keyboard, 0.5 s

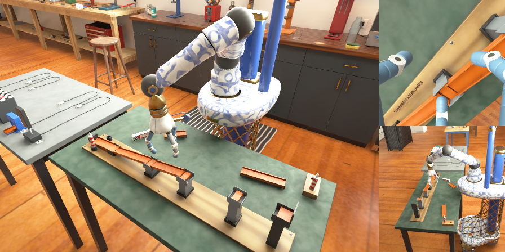R -82 574 680, 14 99 -4, -41 2 -91, 86, tips 0 -51 147, 44 25 146, -44 25 146. Base. Camera 1495, 0 57 82, 100 0 0

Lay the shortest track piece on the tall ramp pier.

> d9 f9 w109 q17 j5
